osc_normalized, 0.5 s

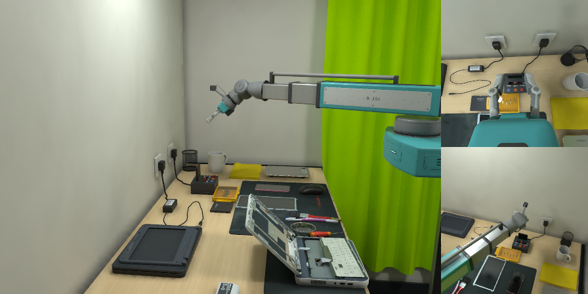R 795 -316 319, 75 1 -66, 1 -100 0, 34. Camera 519 1437 602, 13 -97 -22, -99 -13 0

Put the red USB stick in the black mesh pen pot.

[0.001, 0.001, -0.314, 0.000, 0.000, 0.000, 0.03]
